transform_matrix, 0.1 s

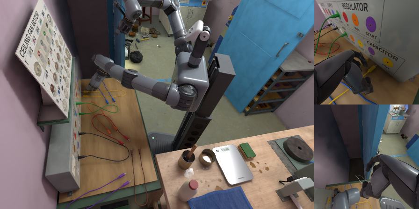R 514 -181 414, 49 19 -85, -9 -96 -26, 18, tips 18 22 108, 26 71 109, 6 44 75, -13 40 67. L 681 -47 51, 46 -16 -87, -6 -99 15, 19, tips 17 -22 107, 26 -71 109, 6 -44 75, -13 -40 67. Base. Camera 258 825 951, -5 -67 -74, -98 -9 16
right matrix: 0.865 -0.090 0.494 0.514 -0.207 -0.960 0.187 -0.181 0.457 -0.264 -0.849 0.414; gripper: 0.018; thumb: 0.018 0.022 0.108; index: 0.026 0.071 0.109; middle: 0.006 0.044 0.075; ring: -0.013 0.040 0.067
left matrix: 0.888 -0.059 0.456 0.681 0.018 -0.986 -0.165 -0.047 0.459 0.155 -0.875 0.051; gripper: 0.019; thumb: 0.017 -0.022 0.107; index: 0.026 -0.071 0.109; middle: 0.006 -0.044 0.075; ring: -0.013 -0.040 0.067
base: 0.000 0.000 0.000

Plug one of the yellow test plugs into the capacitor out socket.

right gripper: 0.019; thumb: 0.018 0.023 0.108; ring: -0.013 0.041 0.067
left matrix: 0.887 -0.055 0.459 0.683 0.025 -0.986 -0.167 -0.043 0.462 0.159 -0.873 0.046; gripper: 0.018; thumb: 0.017 -0.023 0.107; index: 0.026 -0.069 0.109; middle: 0.006 -0.044 0.074
base: 0.000 0.000 0.001
